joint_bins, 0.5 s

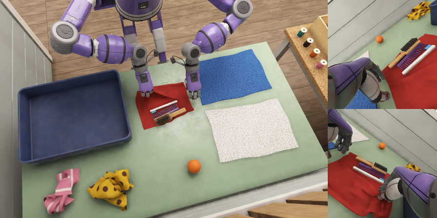R joints 126 35 -122 124 39 -69 107, 473 -79 61, 0 0 -100, 100 -1 0, 0, tips 15 42 125, 22 50 126, 4 49 126, -13 47 121. L joints 99 45 -91 115 35 -73 78, 519 118 47, 0 0 -100, -100 1 0, 35, tips 15 -22 124, 21 -72 126, 4 -72 125, -12 -72 121. Torso joints 404. Base. Camera 955 -135 1040, -36 10 -93, 25 97 1

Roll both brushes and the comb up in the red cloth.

141 134 129 141 150 127 122 0 128 128 128 128 128 128 128 128 128 128 128 128 128 128 128 131 128 125 130 93 128 128 128 128 128 128 128 128 128 128 128 128 129 128 128 128
